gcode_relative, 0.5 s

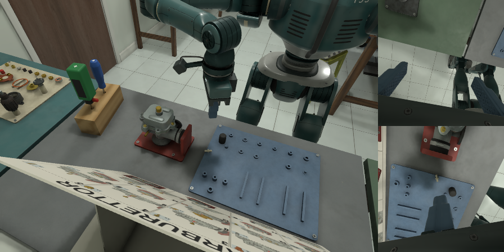R 439 -214 156, 0 0 -100, -89 -45 0, 0. L 331 366 307, 0 0 -100, 0 -100 0, 110. Base. Camera 861 -113 563, -63 -25 -73, -37 93 0

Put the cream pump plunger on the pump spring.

T1 G91 G1 X10.5 Y1.0 Z-64.4 A0.0 B-0.5 C-1.8 S20.0
